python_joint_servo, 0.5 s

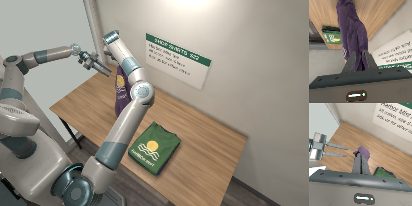R joints 107 -2 -82 66 -94 81 -132, 726 170 581, 38 26 -89, 39 -92 -10, 3. L joints 92 61 -92 89 -50 51 -54, 711 283 441, 32 -73 -61, 92 40 1, 36. Torso joints 937. Base. Camera 80 -509 1319, 53 33 -78, 57 -82 4
right.servo_j([1.859, -0.028, -1.426, 1.152, -1.641, 1.416, -2.305])
right.gripper.move(0.003)
left.servo_j([1.599, 1.058, -1.611, 1.548, -0.871, 0.882, -0.937])
left.gripper.move(0.036)
torso.move(0.937)
base.move(0.000, 0.000, 0.000)

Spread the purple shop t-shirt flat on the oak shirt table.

right.servo_j([1.857, -0.027, -1.427, 1.152, -1.643, 1.414, -2.306])
right.gripper.move(0.000)
left.servo_j([1.692, 1.226, -1.801, 1.920, -1.252, 0.510, -0.404])
torso.move(0.938)
